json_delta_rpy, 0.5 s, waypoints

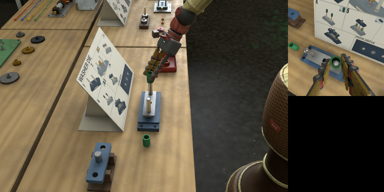R 633 -313 162, 54 4 -84, 7 -100 -1, 28. Camera 955 633 874, -22 -74 -64, -95 31 -3

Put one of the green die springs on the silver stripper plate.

{"arm": {"position": {"x": 0.5, "y": 0.0, "z": -45.1}, "grip": 0.13}}
